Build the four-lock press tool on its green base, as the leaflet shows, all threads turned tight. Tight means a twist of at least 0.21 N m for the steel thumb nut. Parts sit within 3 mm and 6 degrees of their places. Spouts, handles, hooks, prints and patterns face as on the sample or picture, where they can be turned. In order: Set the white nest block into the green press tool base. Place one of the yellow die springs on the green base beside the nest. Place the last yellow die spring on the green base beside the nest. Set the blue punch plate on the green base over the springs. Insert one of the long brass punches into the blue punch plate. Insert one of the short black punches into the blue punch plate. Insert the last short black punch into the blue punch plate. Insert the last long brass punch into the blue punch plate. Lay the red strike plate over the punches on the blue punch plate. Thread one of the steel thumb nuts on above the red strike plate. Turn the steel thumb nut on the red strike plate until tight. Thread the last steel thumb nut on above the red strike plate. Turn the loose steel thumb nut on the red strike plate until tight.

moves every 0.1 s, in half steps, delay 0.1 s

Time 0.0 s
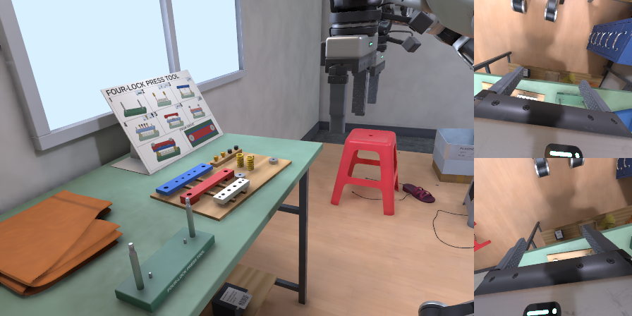C522 R571551440500600500447500415110e634509473 L541540377500600500447500415110e553502308

hold
R500496500 L500496500
R500484500e500484500 L500484500e500484500
R500468500e500466500 L500468500e500466500
R500456500e500456500 L500456500e500456500
R500448500e500454498 L500448500e500456502
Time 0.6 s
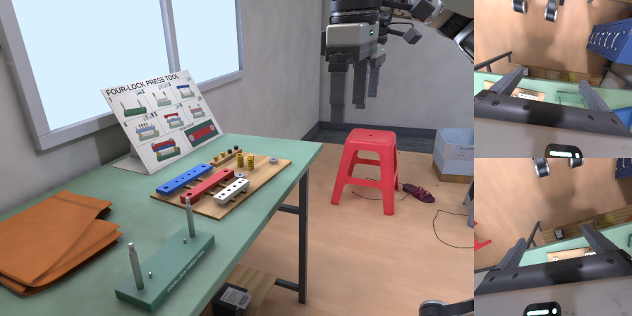C522 R571545440500600500447500415110e634503473 L541533377500600500447500415110e554496309

R500450500e500456498 L500450500e500456502
R500454500e500458500 L500456500e500458502
R500460500e500460500 L500460500e500458500
R500460500e500458500 L500458500e500458500
R500460500e500458500 L500458500e500458500
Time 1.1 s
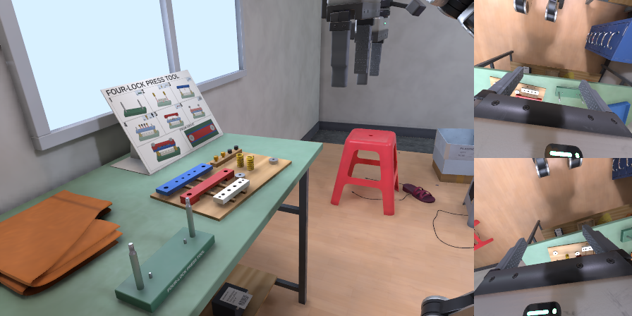C522 R571532440500600500447500415110e634491472 L540520377500600500447500415110e554484309

R500460500e500460500 L500460500e500458500
R500468500e500462502 L500470500e498462498
R500482500e500472504 L500482500e498472496
hold
hold
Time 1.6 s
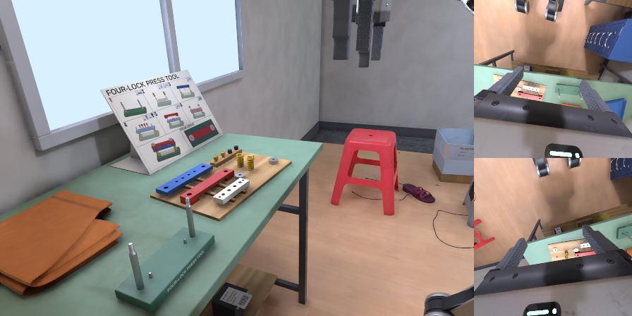C522 R571526440500600500447500415110e634483473 L541514377500600500447500415110e553476308

L500500500
hold
hold
B501500503
B505500510
B511500522
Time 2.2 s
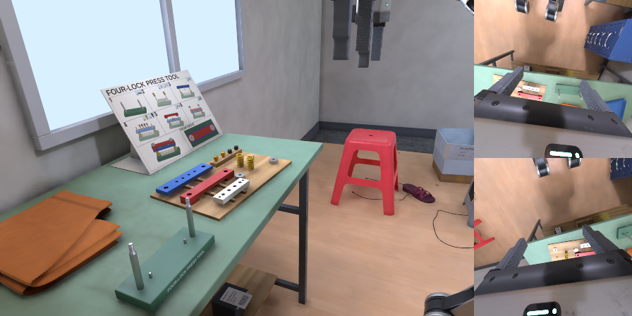C522 R570526440500600500447500415110e632483473 L540514377500600500447500415110e553476308

B516501534
R498500498 B521501544
L500500498 B526501553
R498500498 L500500498 B529501561
B532502568
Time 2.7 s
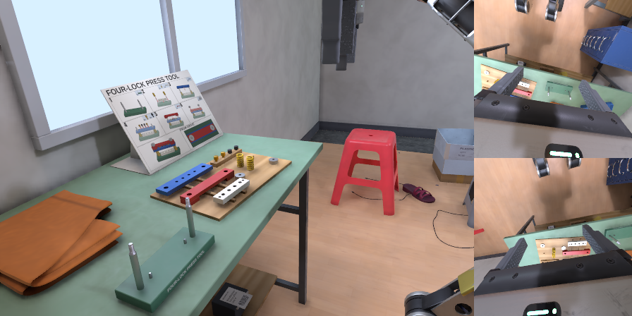C522 R550525432500600500461500408110e602483475 L531514366500600500461500408110e555476299

B535503573
B536503576
B536502577
B536502577
B536503575
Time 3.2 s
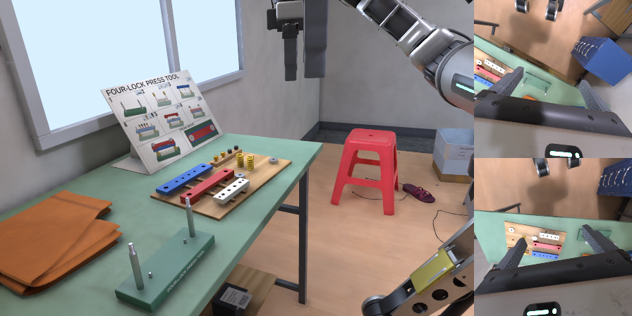C522 R518526412500600500489500401110e555483468 L518514343500600500489500401110e560476285

B534503570
L500500498 B530502564
B527501557
B523501549
B518501539
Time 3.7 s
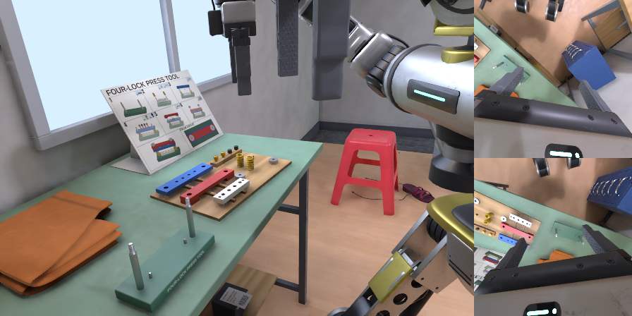C522 R495525387500600500514500401110e520483452 L512514320500600500514500401110e567476275

L500500502 B513500528
R502498502 B508500516
R500500504 L498498504
hold
hold
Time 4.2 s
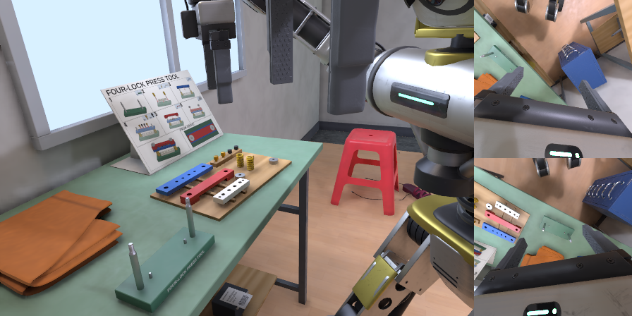C522 R490526379500600500521500402110e512483447 L511514314500600500521500402110e569476273

hold
hold
R500504504500510500460
R501506508500520500460
R499510512500528500460
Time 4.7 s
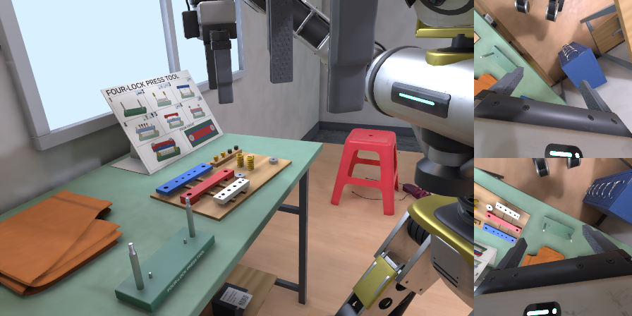C522 R490526380500600500516500401090e512483448 L511513314500600500521500402110e569476273

R499514514500532500474
R500518520500536500500
R498522524500536500500
R499526528500536500500e511502527
R499530532500536500500e513502529
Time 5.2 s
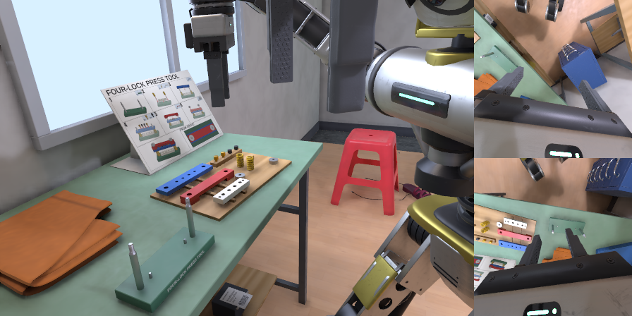C522 R489531385500600500484500401048e514484454 L511513314500600500521500402110e569476273

R500532536500536500500
R500534536500536500500
R500536536500536500500
R500536538500536500500
R498534538500536500500
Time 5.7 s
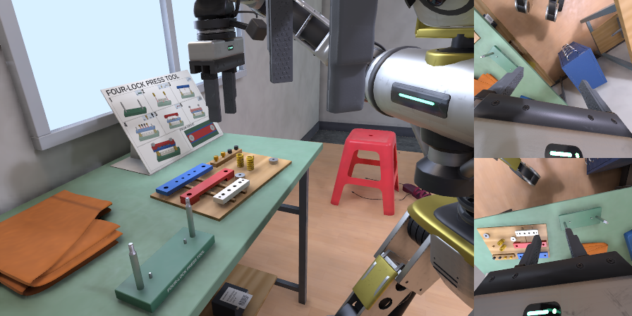C522 R489540395500600500451500413048e517487463 L511513314500600500521500402110e569476273

R498534538500536500500e513510529
R500536536502536500500e513508527
R500536536502536500500e511514527
R500536536500536500500e511518529
R500536538500536500500e513518531
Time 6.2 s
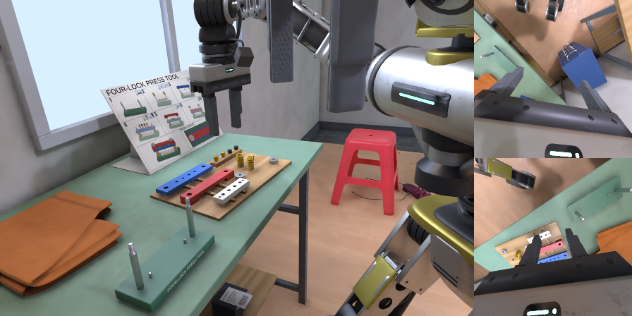C522 R489550405500600500425500434048e520491471 L511514314500600500521500402110e569476273

R500536536500536500500e509526531
R500538536500536500500e503540534
R498538536500536500500e503544534
R500538536500536500500e507542531
R500536536500536500500e511536529
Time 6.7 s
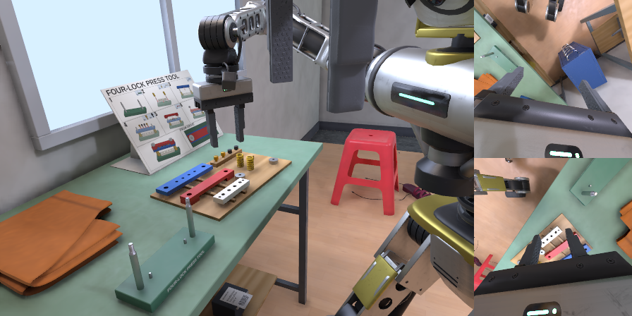C522 R489560415500600500407500464048e522501480 L511513314500600500521500402110e569476273

R500536536500536500500e511538527
R499538534500536500500e511540527
R499540534500534500500e515534525
R499538534500534500500e514536521
R499538534500536500500e514542521
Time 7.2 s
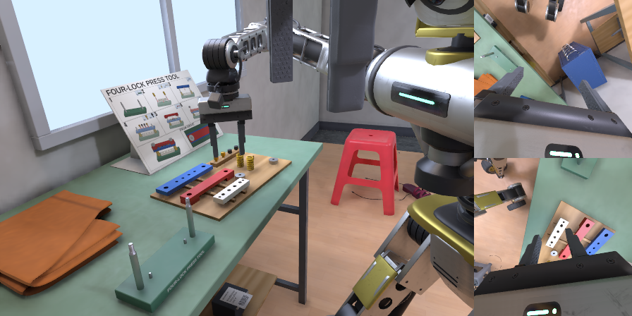C522 R488571425500600500400500497048e526511487 L511514314500600500521500402110e569476273

R499540534502536500500
R499540534502536500500
R499538530500536500500
R499536526500536500500e513530513
R500534522500536500500
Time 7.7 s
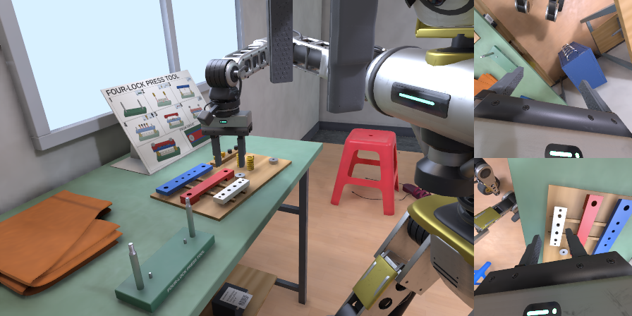C522 R488582434500600500405500531048e530519492 L511513314500600500521500402110e569476273

R500530518500536500500
R499526514500530500500
R501522510500522500500
R500516504500512500500
R500510502
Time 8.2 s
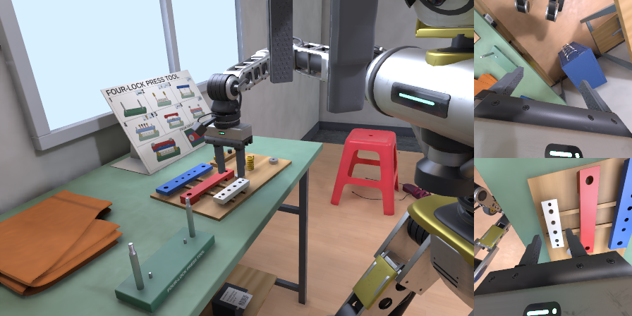C522 R488589438500600500417500556048e532523494 L511513314500600500521500402110e569476273

R500506500
R500502500
hold
hold
hold
R498512500
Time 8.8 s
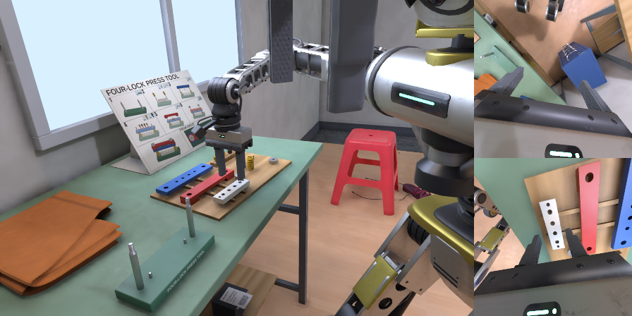C522 R488590438501600500417500556048e532523494 L511513314500600500521500402110e569476273

R496526500
R496538502500500502500
R498540502
R500534500
R500522498
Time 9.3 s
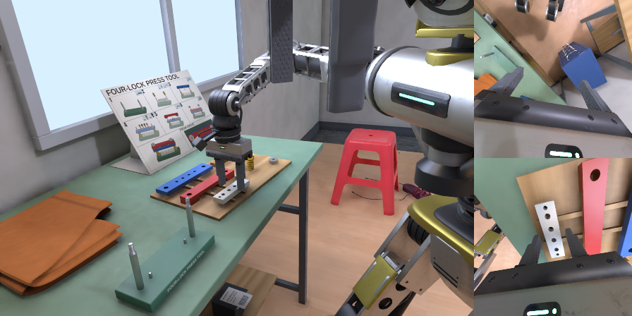C522 R487599438500600500417500556048e530524493 L511513314500600500521500402110e569476273

R500512500
hold
hold
hold
R500500500500500500460
R500500500500500500460
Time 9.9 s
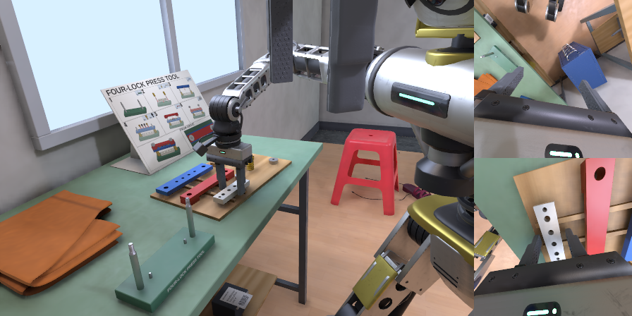C522 R487600438500600500417500556047e530525493 L511513314500600500521500402110e569476273

R500500500500500500460
R500500500500500500490
R502500500500500500490
R502500500500500500490
R498490498
R494476497
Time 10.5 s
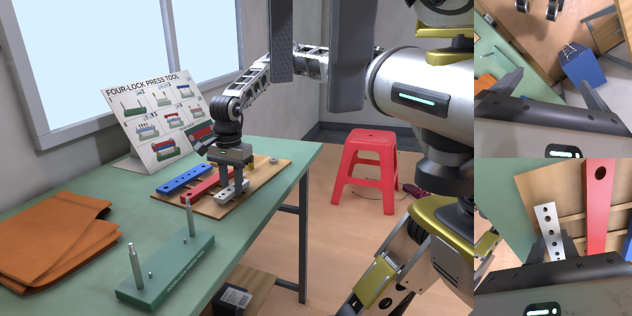C522 R487600438500600500417500556032e530525493 L511513314500600500521500402110e569476273

R482460484500498500500
R464448465500496500500
R453444449500494500500
R445444435
R444448425500496500500
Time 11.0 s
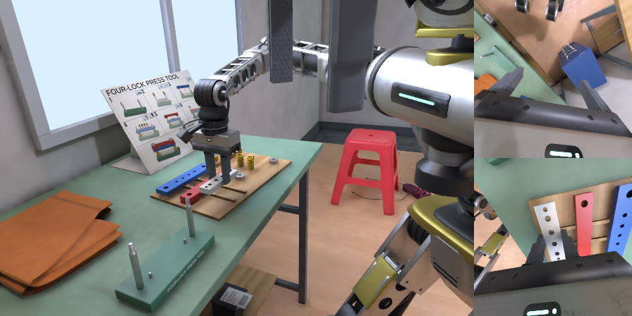C522 R478586427500600500416500554032e520518485 L511513314500600500521500402110e569476273

R446452421500496500500
R449454417500496500500
R455456412500496500500
R460462408500494502500
R464466403
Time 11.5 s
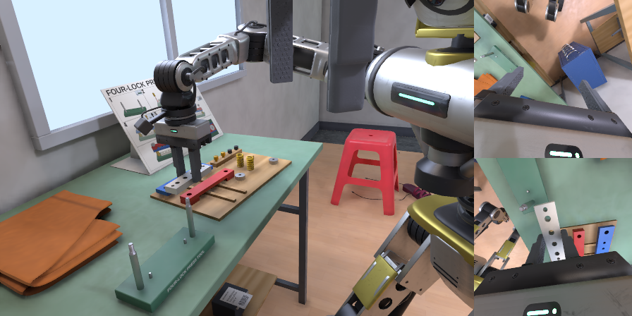C522 R465574404500600501413500550032e504511463 L511513314500600500521500402110e569476273

R470472401498496500500
R477478398498496500500
R484488405500496500500
R492502418500496502500e484496423
R496514442498496502500
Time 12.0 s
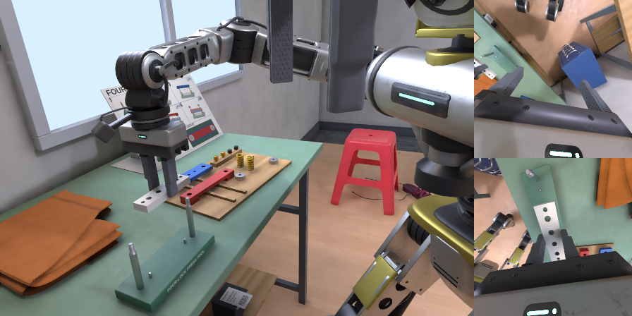C522 R459570378500600500411500546032e496509439 L511514314500600500521500402110e569476273

R499520470498496500500
R501518488
hold
hold
hold
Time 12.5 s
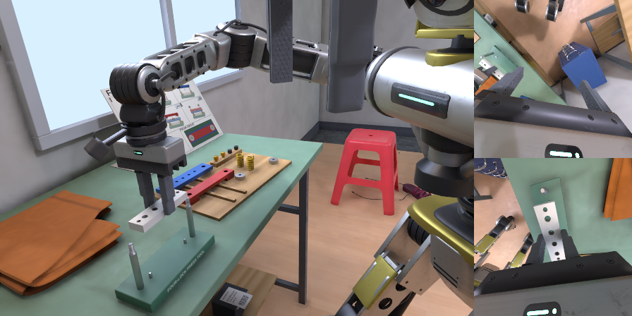C522 R459573374500600500411500545032e495511436 L511513314500600500521500402110e569476273

hold
hold
R498514502
R498532502
R500550500
R500562500
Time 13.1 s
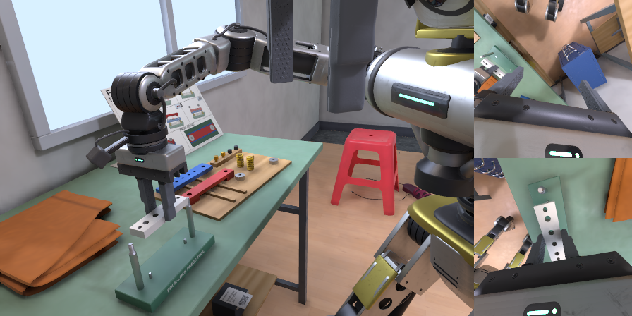C522 R459580374500600500411500545032e495514436 L511513314500600500521500402110e569476273

R500566500
R500566500
R502556500
R502546500
R500532500
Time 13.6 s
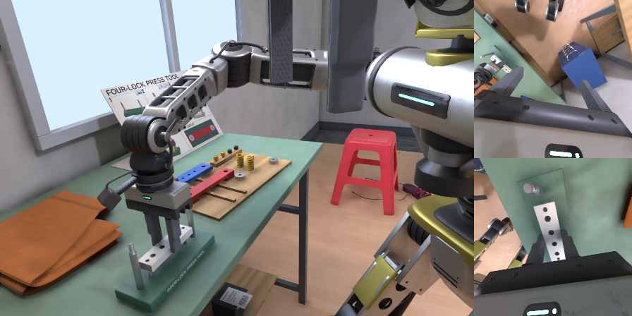C522 R459596374500600500411500545032e493522435 L511513314500600500521500402110e569476273

R498522500
R500516500
R500520502500500502500
R500516502
hold
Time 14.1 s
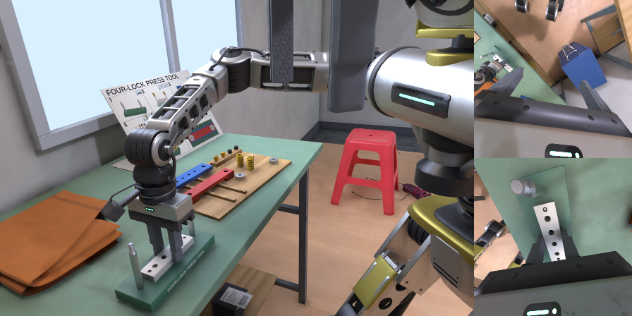C522 R459599374499600499411500545032e493523434 L512513314500600500521500402110e569476273

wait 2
R500504502502500500512
R500500502
hold
R500494498
R500484498
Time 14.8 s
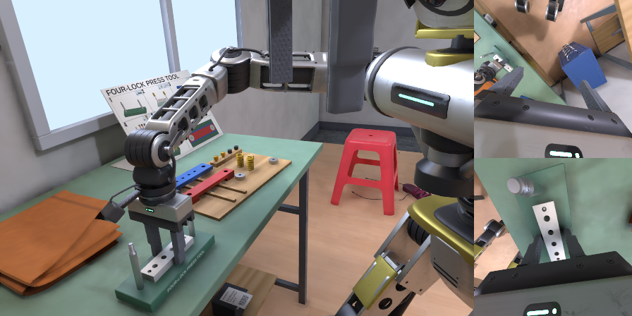C522 R459599374500600500411500545044e493523434 L511513314500600500521500402110e569476273

R498472504
R492462523500496500500
R485456546500492500500
R479464572500490498500e511478553
R477474593500490498500
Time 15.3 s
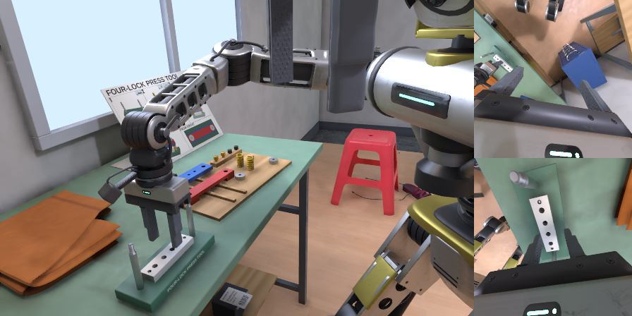C522 R457590381499600500409499541044e495518442 L511513314500600500521500402110e569476273

R482480602500488500500
R490484604500488500500
R497488605500488500500
R503488606500488500500
R511490605500488500500
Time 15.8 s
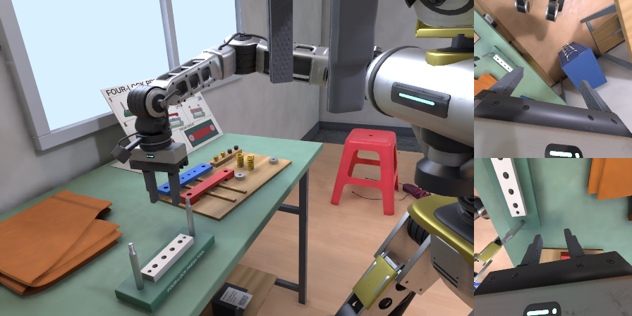C522 R454586409500600500405500531044e503517464 L511514314500600500521500402110e569476273

R519492603502488500500e548498572
R527494602502488500500e553498569
R534494599500488498500
R542496596500488498500
R548496594500488500500
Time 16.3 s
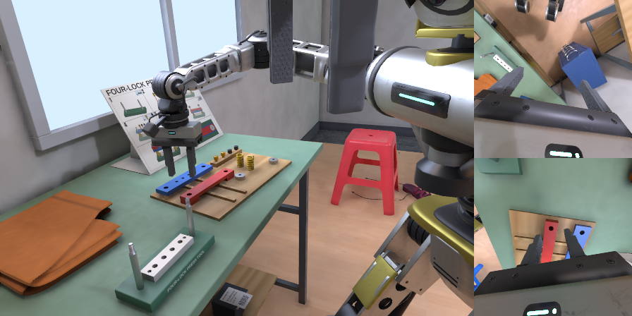C522 R460583437500600500402500520044e518519484 L511514314500600500521500402110e569476273

R556498591500488500500
R563500586502488500500
R568502579502488500500
R572502575500488500500
R578504570500488498500
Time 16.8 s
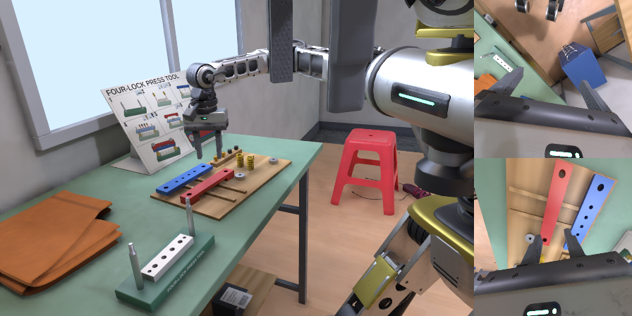C522 R477583460499600500400499508044e542528499 L511513314500600500521500402110e569476273

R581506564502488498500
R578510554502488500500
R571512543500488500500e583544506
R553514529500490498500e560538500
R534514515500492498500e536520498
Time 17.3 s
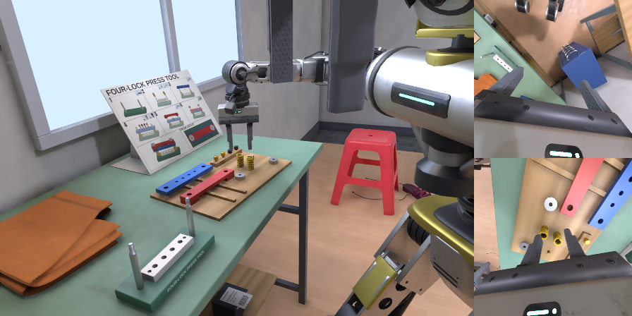C522 R497586475499600500400499496044e566540502 L512513314500600500521500402110e569476273

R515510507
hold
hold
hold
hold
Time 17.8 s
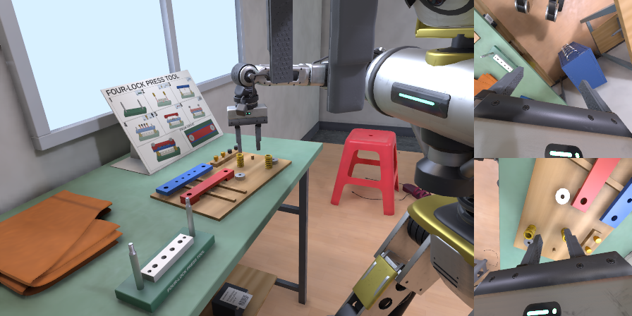C522 R500587477500600500400500494044e568541502 L511513314500600500521500402110e569476273

R512494501500500500494
R528488501
R548492501
R561498502
R553506503e553506491
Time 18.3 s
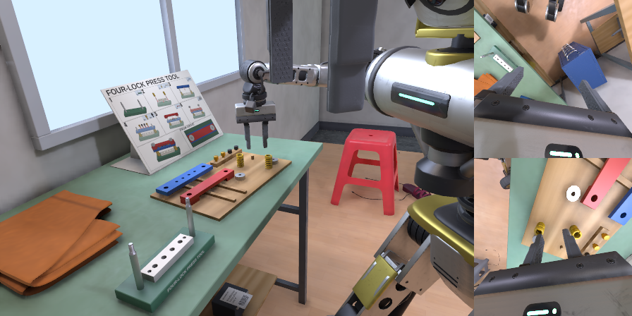C522 R510586477500600500400500494038e577544501 L511513314500600500521500402110e569476273

R534510501
R516508500
hold
hold
hold
hold
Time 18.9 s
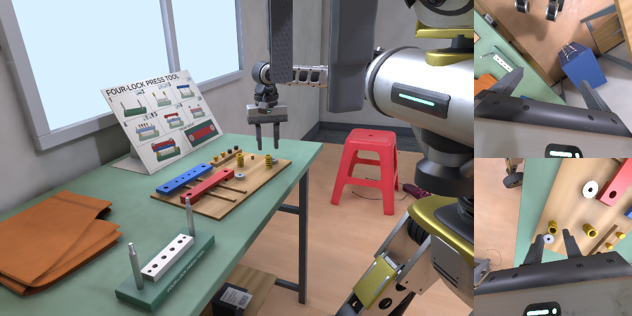C522 R514587477500600500400500494038e582544500 L511513314500600500521500402110e569476273

R500512500
R502526500
R502536500
R500536500
R500530500
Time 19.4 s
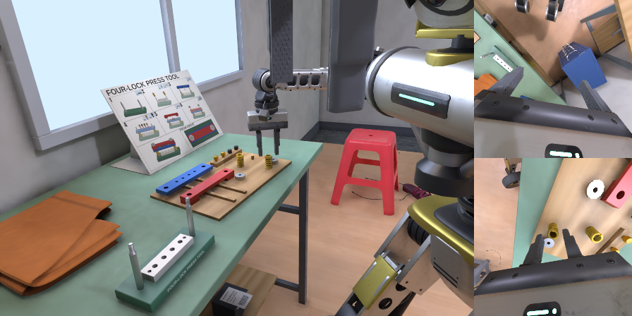C522 R515594477500600500400500494038e583543500 L511513314500600500521500402110e569476273

R500522500e500506498
hold
R500502500
hold
hold
R500500500500500500462
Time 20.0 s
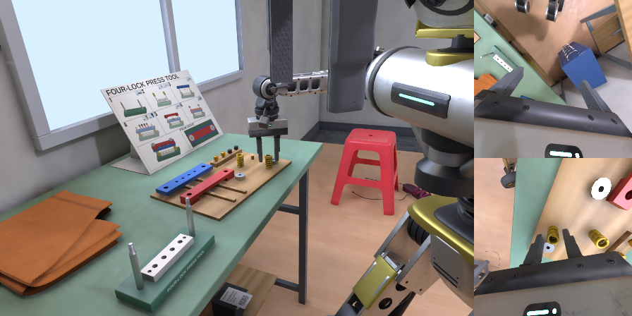C522 R515597477500600500400500494038e583544500 L511513314500600500521500402110e569476273

hold
hold
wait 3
R500498500
R500486500
R500470498
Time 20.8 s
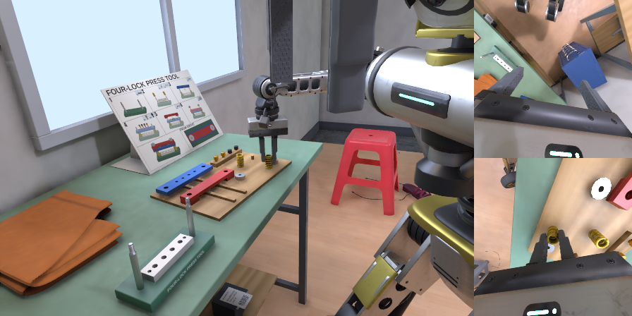C522 R515597478500600500400500494022e583544500 L511513314500600500521500402110e569476273

R498460496
R493456489
R480458464500502500500
R468460439500506500500e429484511
R458464422500510500500e406476510
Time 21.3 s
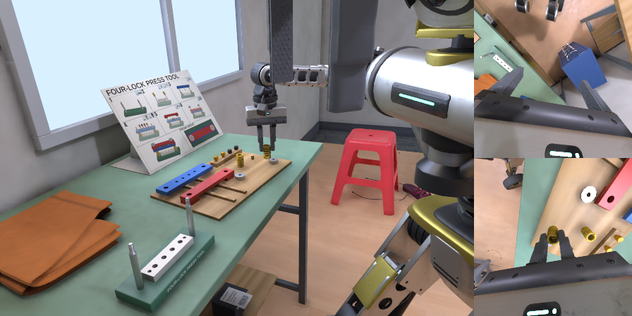C522 R512586472500600500400500495022e574541502 L512513314500600500521500402110e569476273

R453468412500510500500
R450472409500510500500
R450474407500512500500
R450476407498512500500
R450478407498512500500
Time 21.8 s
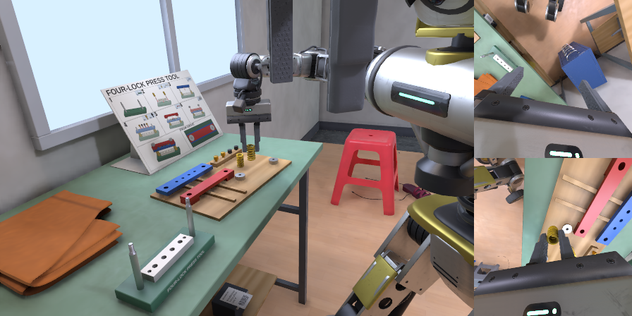C522 R499577448500600501400500505022e544528499 L511513314500600500521500402110e569476273

R450478407500512500500
R450478407500512502500
R450480407498510502500e411454433
R450480407498510500500
R448480407500512500500
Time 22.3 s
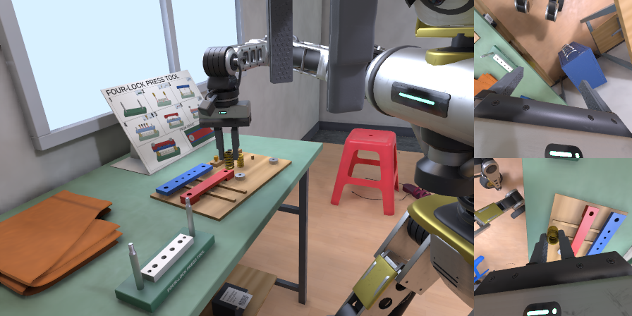C522 R485572422500600501401500516022e518515483 L511514314500600500521500402110e569476273

R448482407500512502500
R450484407498510502500
R450484405498510500500
R450484405500512500500e454480404
R448484407500512502500e462482401
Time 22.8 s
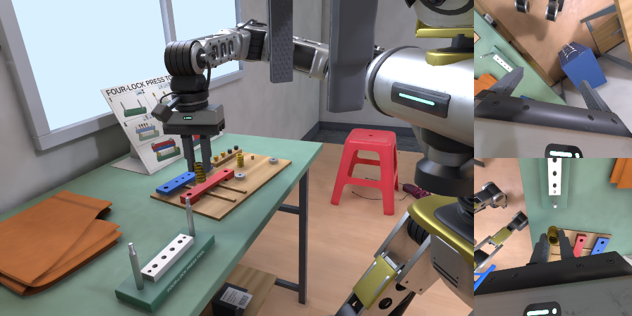C522 R472567396501600500404501527022e501510458 L511513314500600500521500402110e569476273

R448484407500510502500e468490399
R448488407498510502500e473498396
R450490407498510502500
R450490409500510502500
R456492420500512500500
